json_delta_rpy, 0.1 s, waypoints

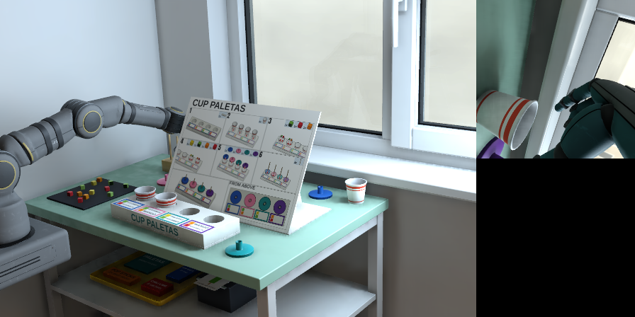R 753 -140 83, 17 -82 -55, 98 20 0, 46, tips 13 -1 105, 12 79 106, 5 37 62. Base. Camera -685 -1383 640, 72 63 -29, 64 -76 -6

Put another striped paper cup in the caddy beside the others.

{"arm": {"position": {"x": 0.0, "y": 0.0, "z": -10.0}, "grip": 0.57, "thumb": {"thumb_x": 0.2, "thumb_y": 0.4, "thumb_z": 0.0}, "index": {"index_x": 0.8, "index_y": 0.3, "index_z": 0.0}, "middle": {"middle_x": 0.0, "middle_y": 0.0, "middle_z": -1.5}}, "base": {"forward": 0.0, "left": 0.6, "turn_left": 0.0}}
